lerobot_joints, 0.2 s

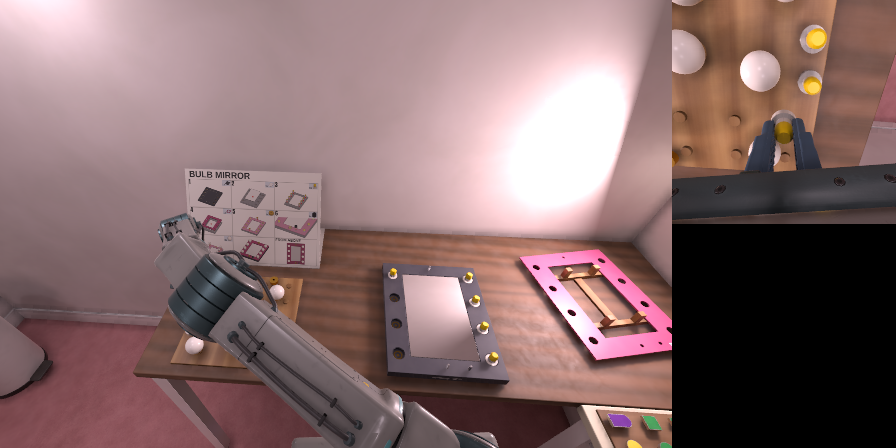R joints -59 69 -31 55 32 63 26, 537 490 71, 0 0 -100, -8 100 0, 17. Torso joints 523. Base. Camera 7 148 782, 75 -2 -67, -2 -100 0
{"j1.pos": -58.7, "j2.pos": 68.6, "j3.pos": -30.6, "j4.pos": 54.8, "j5.pos": 32.1, "j6.pos": 63.3, "j7.pos": 26.3, "grip.pos": 15, "t1.pos": 523.2, "forward.pos": 0.0, "left.pos": 0.0, "turn_left.pos": 0.0}

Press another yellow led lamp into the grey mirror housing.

{"j1.pos": -58.5, "j2.pos": 62.4, "j3.pos": -31.1, "j4.pos": 68.8, "j5.pos": 32.9, "j6.pos": 57.3, "j7.pos": 19.0, "grip.pos": 0, "t1.pos": 522.9, "forward.pos": 0.0, "left.pos": 0.0, "turn_left.pos": 0.0}
